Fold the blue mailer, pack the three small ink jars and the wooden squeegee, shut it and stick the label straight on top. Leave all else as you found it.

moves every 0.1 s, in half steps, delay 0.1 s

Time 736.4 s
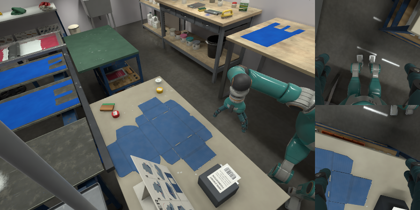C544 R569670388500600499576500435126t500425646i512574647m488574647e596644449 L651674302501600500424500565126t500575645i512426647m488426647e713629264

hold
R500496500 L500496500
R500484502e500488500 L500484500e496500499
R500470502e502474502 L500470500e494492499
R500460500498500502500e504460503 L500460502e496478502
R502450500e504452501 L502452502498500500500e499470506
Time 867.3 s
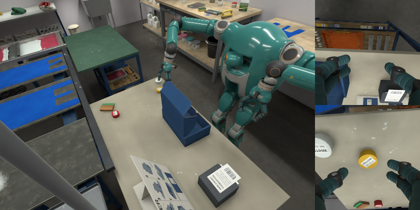C544 R490688499468593482549500413068t500457645i512542647m488542647e524619582 L594664392477597487547500412060t500539645i512462647m488462646e672617364

R487542494
R487538494
R489534493
R493520495
hold
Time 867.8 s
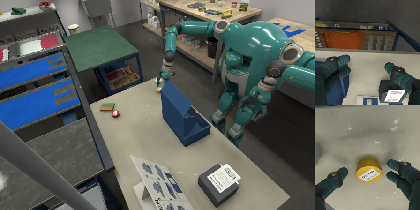C544 R487699497468593482550500413068t500457645i512542647m488542647e522624579 L594664392477597487547500412060t500539645i512462647m488462646e672617364

hold
hold
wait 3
R500498500
hold
hold
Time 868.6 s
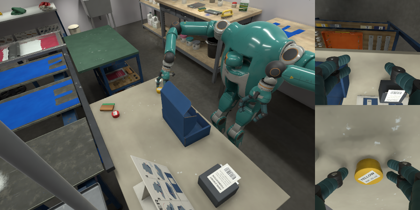C544 R487699497468593482549500413068t500457645i512542647m488542647e522624579 L594664392477597487547500412060t500539645i512462647m488462646e672617364

hold
Rt500508500i500492500m500492500
Rt500512500i500488500m500488500
Rt500512500i500488500m500488500
Rm500493500
Rt500505499i500496499m500496499
Rt500511497i500493498m500491498
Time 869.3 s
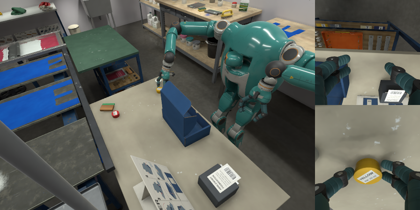C544 R487699497468593482549500413045t500468646i512530647m488531647e522624579 L594664392477597487547500412060t500539645i512462647m488462646e672617364

Rt500517495i500489497m500486496
Ri500490498
Rt500517496i500490498m500483496
Rm500483496
hold
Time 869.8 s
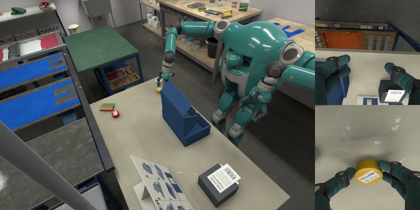C544 R487699497468593482549500413040t500471645i512526645m488531647e522624579 L594664392477597487547500412060t500539645i512462647m488462646e672617364

hold
R502470502
R506438503
R511412505
R517404504
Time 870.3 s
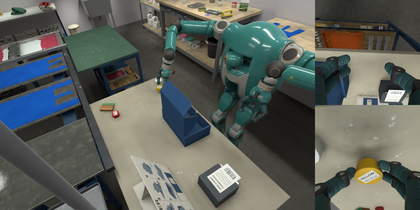C544 R487692498467593481549500413040t500471645i512526646m488531647e523621580 L594664392477597487547500412060t500539645i512462647m488462646e672617364

R521420491
R525448471500502500500e492476481
R534472437e475492447
R545486406500502498500e465508418
R549492391e467512397
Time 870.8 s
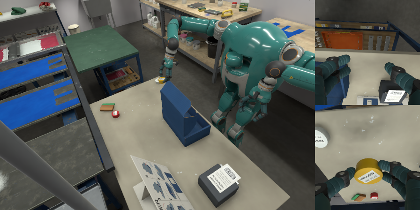C544 R495674489467593482549500413040t500471645i512526646m488531647e520614571 L594664392477597487547500412060t500539645i512462647m488462646e672617364

R552492387500502500500
R554494386500502500500
R554494386500502500500
R554492386500502500500
R552492387500502500500
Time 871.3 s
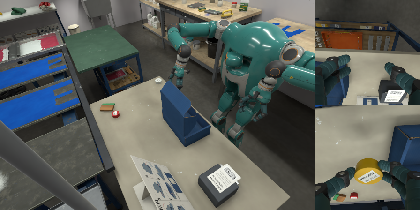C544 R509672460467593483547500412040t500471645i512526646m488531647e516617545 L594664392477597487548499412060t500539645i512462647m488462646e672617364

R551492389500502500500e521496380
R547494393498502500500e528494390
R523510410498502500500
R495534430
R466560442
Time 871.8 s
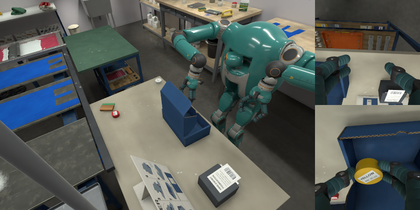C544 R521673430467593484545501410040t500471645i512526646m488531647e523619511 L594664392477597487548500412060t500539645i512462647m488462646e672617364

R447580448
R434580458
R433564466
R449548478
R470538490
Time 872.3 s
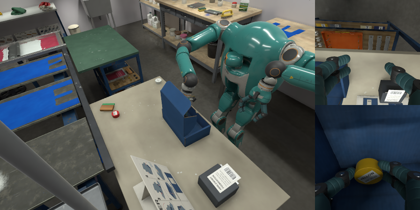C544 R508690418467593484545500410040t500471645i512526646m488531647e529628502 L594664392477597487547500412060t500539645i512462647m488462646e672617364

R486534498
R494530501
R498518500
R500506500
hold
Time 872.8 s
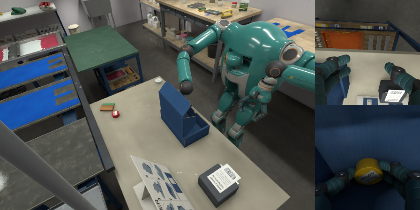C544 R504698416467593483545500411040t500471645i512526646m488531647e531633500 L594664392477597487547500412060t500539645i512462647m488462646e672617364

hold
Rt500513496i500493498m500487497
Rt500504499i500498499m500496499
Rt500499500i500501500m500501500
Rt500498500i500502500m500502500
Rt500497500i500503500m500503500
Rt500496500i500504500m500504500
Rt500495500i500506501m500504500
Ri500506501m500501500
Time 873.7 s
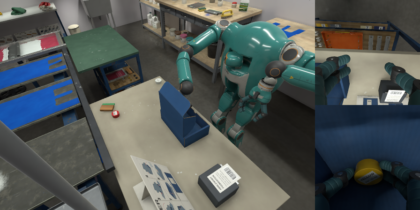C544 R504698416467593483545500411047t500468645i512529646m488534647e531633500 L594664392477597487547500412060t500539645i512462647m488462646e672617364

hold
hold
hold
hold
R500478500500498500500t500493500i500508500m500506500
R500458500500496500500e493470505
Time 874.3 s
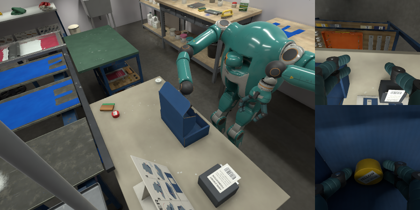C544 R504698416467593483545500411054t500464645i512535646m488536647e530632500 L594664392477597487547500412060t500539645i512462647m488462646e672617364

R509458505i500506500
R524470511500498500500
R543462523
R559444533
R562426545
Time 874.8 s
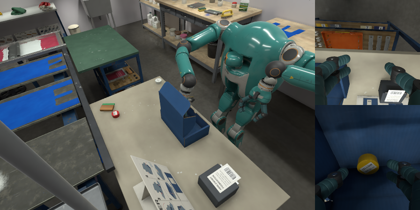C544 R511686420467593482547500412067t500457645i512541647m488541647e526625507 L594664392477597487547500412060t500539645i512462647m488462646e672617364

R556418558
R531440571502500498500
R502472582503500496500
R479496601503500496500e472488594
R464506617503500496500
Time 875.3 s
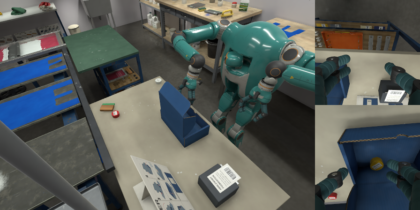C544 R519672439468593482547500412067t500457645i512541647m488542647e518617526 L594664392477597488547500412060t500539645i512462647m488462646e672617364

R459510626503500494500
R458510628503498494500
R458508628503498496500
R459508626503500496500
R459508626503500496500e527482620 L500500500
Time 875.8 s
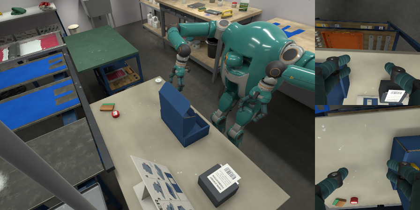C544 R507674474472595484548500412067t500457645i512541647m488542647e517616562 L594664392477597488547500412060t500539645i512462647m488462646e672617364

R459510626503500496500e537476614
R457510626503500496500
R457508626503498496500
R459506622503498496500
R464508613503500496500
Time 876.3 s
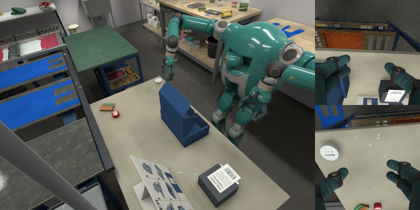C544 R496676505476596486549500413067t500457645i512541647m488542647e527611587 L594664392477597487547500412060t500539645i512462647m488462646e672617364

R469506593
R476504567502500498500
R486502536
hold
hold
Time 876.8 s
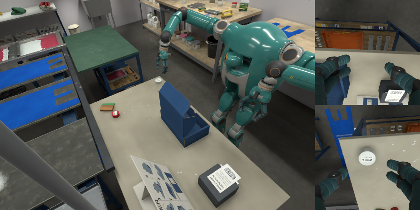C544 R489678527479597488549500413067t500457645i512541647m488542647e537607599 L594664392477597487547500412060t500539645i512462647m488462646e672617364

hold
R500500500
R500504500
R496524499
R491544495
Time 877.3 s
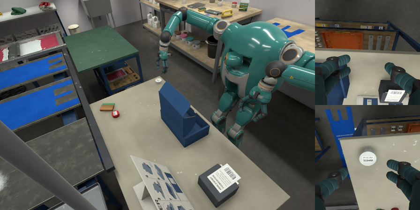C544 R489679527479597488549500413067t500457645i512541647m488542647e537607599 L594664392477597487547500412060t500539645i512462647m488462646e672617364

R487556494
R487560492
R487554494
R489544495e488514487
R492540497
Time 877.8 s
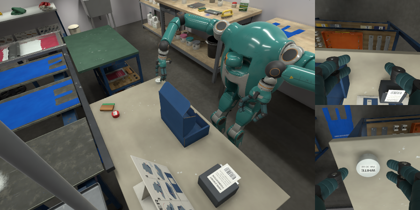C544 R486694526479597488549500413067t500457645i512541647m488542647e533614596 L594664392477597487547500412060t500539645i512462647m488462646e672617364

R493534495
R496524497
hold
hold
hold
Rt500509500i500492500m500492500
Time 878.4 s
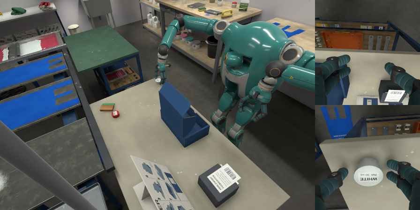C544 R484700525479597488549500413067t500457645i512541647m488542647e531617594 L594664392477597487547500412060t500539645i512462647m488462646e672617364

Rt500512500i500488500m500488500
Rt500512500i500488500m500488500
Rt500504500i500497500m500497500
Rt500505499i500496499m500496499
Rt500511497i500492498m500492498
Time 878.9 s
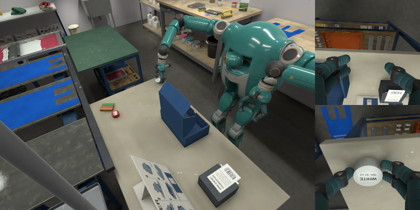C544 R484700525479597488549500413046t500468645i512531647m488532647e531617594 L594664392477597487547500412060t500539645i512462647m488462646e672617364

Rt500517495i500487497m500486497
Rm500486497
Rt500516496i500489498m500483497
Rm500483496
hold
Rm500484496
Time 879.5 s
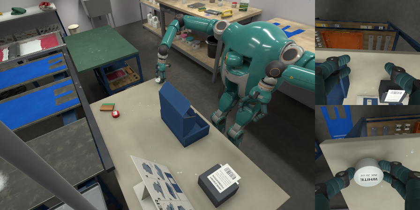C544 R484700525479597488549500413040t500471645i512526646m488531647e531617594 L594664392477597487547500412060t500539645i512462647m488462646e672617364

hold
R502484502
R504452501
R506420501
R509400505
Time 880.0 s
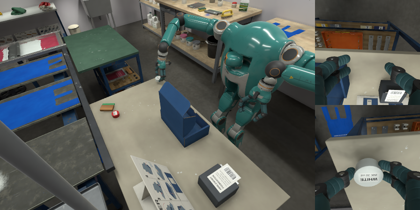C544 R485690525479597488549500413040t500471645i512526646m488531647e533613596 L594664392477597487547500412060t500539645i512462647m488462646e672617364

R513408494
R519436471
R529464440
R537480407
R544488386e448514426
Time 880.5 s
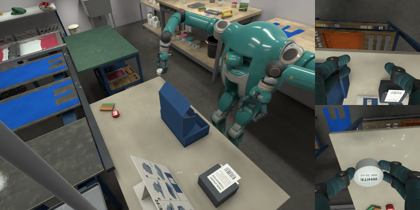C544 R492674513479597488549500413040t500471645i512526646m488531647e530610591 L594664392477597487548500412060t500539645i512462647m488462646e672617364

R547490377e446514408
R547490377500502498500e449514398
R547492377e456514391
R547492379e465512385
R551494379e477508382
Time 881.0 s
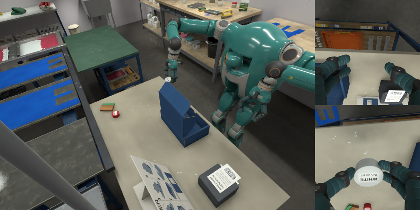C544 R504671482479597489548500412040t500471645i512526646m488531647e519613568 L594664392477597487547500412060t500539645i512462647m488462646e672617364

R555500380
R553498378
R553502380
R553500380
R553498380
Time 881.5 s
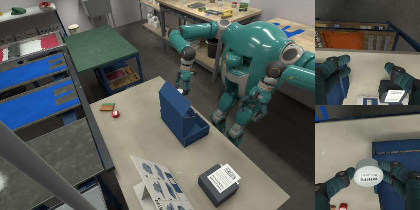C544 R519671449479597489548500412040t500471645i512526646m488531647e517616534 L594664392477597487548499412060t500539645i512462647m488462646e672617364

R553498378498502500500e541496378
R552498383e552494385
R550498387e561498392
R534514403e559508410
R509546428e546526436
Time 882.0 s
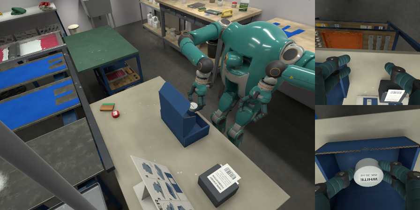C544 R534671417479597489547500412040t500471645i512526646m488531647e530615500 L594664392477597487548499412060t500539645i512462647m488462646e672617364

R486572449e533540458
R471592461e528552466
R468588474498500500500e525550475
R476570487
R485550496
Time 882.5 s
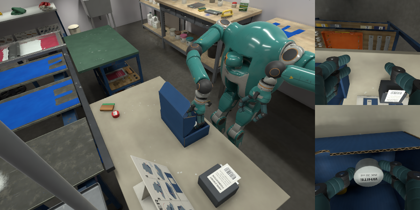C544 R530691405479597489547500412040t500471645i512526646m488531647e541626487 L594664392477597487547500412060t500539645i512462647m488462646e672617364

R494542501
R498528500
R498512500
hold
hold
Rt500508499i500495499m500492499
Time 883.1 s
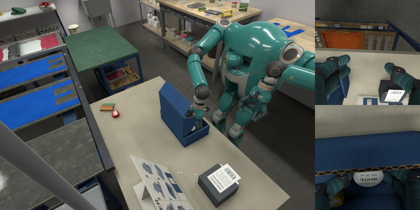C544 R529699405479597488547500412040t500471645i512526646m488531646e543631486 L594664392477597487547500412060t500539645i512462647m488462646e672617364

Rt500499500i500499500m500499500
Rt500499500i500502500m500502500
Rt500498499i500503500m500503500
Rt500497500i500504500m500504500
Rt500495500i500507500m500505500
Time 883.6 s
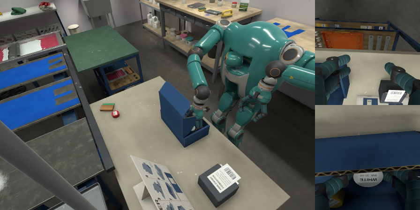C544 R529699405479597488547500412045t500469645i512529646m488533647e542631486 L594664392477597487547500412060t500539645i512462647m488462646e672617364

Rm500503500
Rm500501500
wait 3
Ri500501501
hold
hold
R500478500t500493501i500506500m500506500
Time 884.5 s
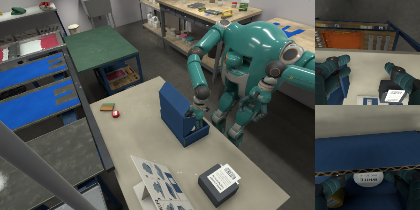C544 R529699405479597488547500412055t500464645i512536647m488536647e543631486 L594664392477597487547500412060t500539645i512462647m488462646e672617364

R500456500
R504450501t500494500
R513450506
R521432520
R526416531e469448528
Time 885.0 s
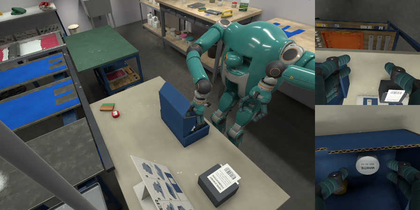C544 R530689406479597488547500412067t500457645i512541647m488541647e540626488 L594664392477597487547500412060t500539645i512462647m488462646e672617364

R521420542e468448534
R509438553502502500500
R479466573500508502500
R450494597500512502500
R435506611500512502500
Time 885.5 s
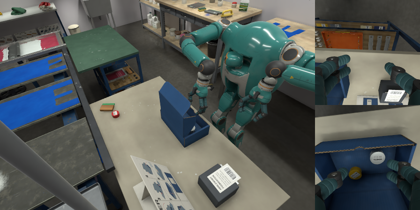C544 R530671422476597489544500410067t500457645i512541647m488542647e526616506 L594664392477597488547500412060t500539645i512462647m488462646e672617364

R434504615500512502500e451496609
R436504615500514504500e462492612
R436504615500514504500e472496612
R434506615500514504500e480498613
R432504615500512504500e490496612
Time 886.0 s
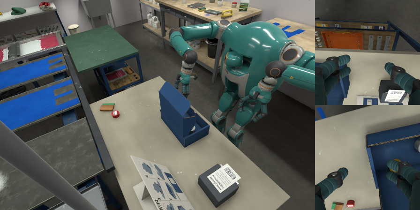C544 R512672454472595491532500405067t500457645i512541647m488542647e516615537 L594664392477597487547500412060t500539645i512462647m488462646e672617364

R434506615500512504500e500496611
R434504613500514504500e508494608
R427510608500514504500e512496597
R418512601500514504500e517498585
R412512598499512504500e519498574
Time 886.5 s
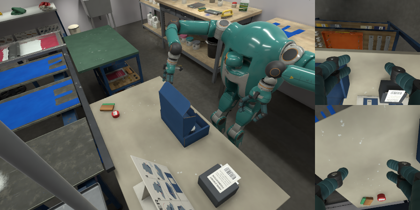C544 R491674484467594494520501402067t500457645i512541647m488542647e518614565 L594664392477597488547500412060t500539645i512462647m488462646e672617364

R409514596499512504500e520500564
R413518594500514504500e518502550
R416512587499512506500
R432512571500510504500
R452510552500508502500
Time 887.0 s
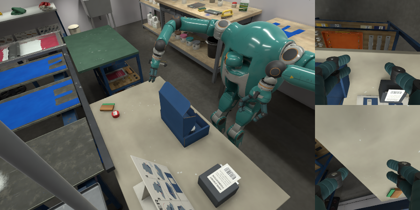C544 R467678510464593497509500400067t500457645i512541647m488542647e523614579 L594664392477597487547500412060t500539645i512462647m488462646e672617364

R475504525
R491500509
R500498500500500502500
hold
hold
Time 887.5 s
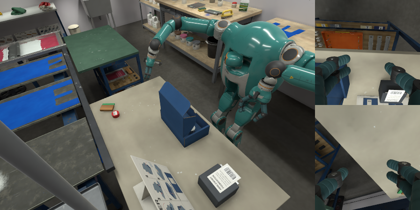C544 R462679515463593498506500400067t500457645i512541647m488542647e523615580 L594664392477597487547500412060t500539645i512462647m488462646e672617364

B501500501
B507496509
B518489523
R494504499 B531482539
B542477552
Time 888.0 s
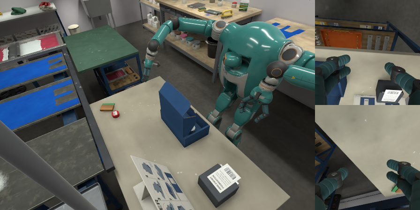C544 R454678503462592495513500401067t500457645i512541647m488542647e510615572 L593664390478596486553500415060t500539645i512462647m488462646e672617367

B548474561
B551473564
B550474563
B544476556
B535480545
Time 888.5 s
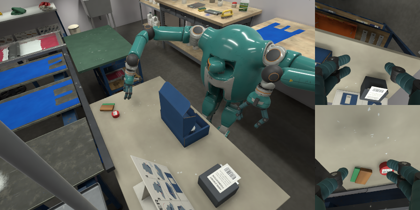C544 R429679462465593487534500406067t500457645i512541647m488542647e473615545 L589664381482597481570500429060t500539645i512462647m488462646e672617375

B525486532
B512494516
hold
hold
hold
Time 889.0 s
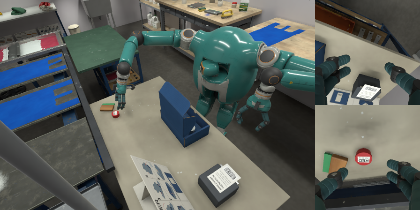C544 R423679445466593485541500409067t500457645i512541647m488542647e456615528 L589664378483597480576500434060t500539645i512462647m488462646e672617379

hold
hold
hold
hold
hold
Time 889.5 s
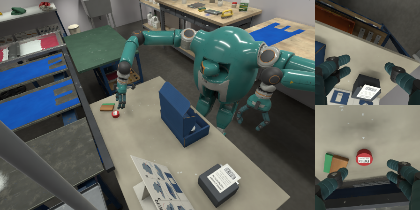C544 R423679446466593485541500409067t500457645i512541647m488542647e456615528 L589664378483597480576500434060t500539645i512462647m488462646e672617379

hold
R488522500
R478544501500502500500
R474556501
R472556500
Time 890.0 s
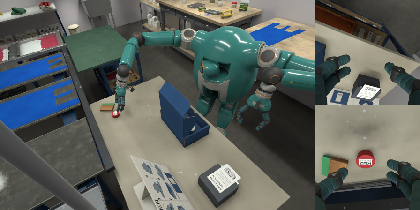C544 R419687446466593485540500408067t500457645i512541647m488542647e456619527 L589664378483597480576500434060t500539645i512462647m488462646e672617379

R475550497
R483544494
R485538496500502500500
R487534496
R492522497
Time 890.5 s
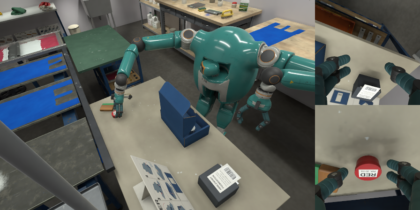C544 R414698444466593485540500408067t500457645i512541647m488542647e456624523 L589664378483597480576500434060t500539645i512462647m488462646e672617379

hold
hold
hold
Rt500504500i500496500m500496500
Rt500512500i500488500m500488500
Rt500512500i500488500m500488500
